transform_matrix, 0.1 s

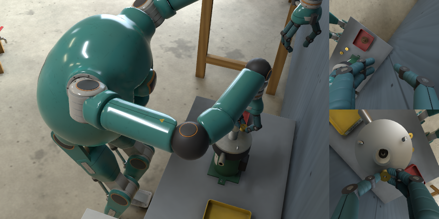R 506 -27 184, 1 -1 -100, -85 53 -1, 12, tips 0 -15 144, 12 14 146, -12 13 146. L 601 205 371, 2 2 -100, 84 54 2, 42, tips 0 30 145, 12 -29 147, -12 -29 147. Base. Camera 521 -858 1098, -22 65 -73, 94 34 1
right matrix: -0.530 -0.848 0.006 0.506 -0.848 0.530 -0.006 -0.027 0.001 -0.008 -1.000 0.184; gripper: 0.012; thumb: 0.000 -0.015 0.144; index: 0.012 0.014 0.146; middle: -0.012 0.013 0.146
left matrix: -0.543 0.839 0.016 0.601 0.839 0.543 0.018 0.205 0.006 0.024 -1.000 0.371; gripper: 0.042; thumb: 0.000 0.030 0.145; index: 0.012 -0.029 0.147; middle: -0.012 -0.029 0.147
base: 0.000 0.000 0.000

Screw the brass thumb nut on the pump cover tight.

right matrix: -0.534 -0.846 0.008 0.506 -0.846 0.534 -0.007 -0.027 0.001 -0.011 -1.000 0.185; gripper: 0.017; thumb: 0.000 -0.018 0.144; index: 0.012 0.018 0.147; middle: -0.012 0.017 0.146
left index: 0.012 -0.029 0.146; middle: -0.012 -0.030 0.146
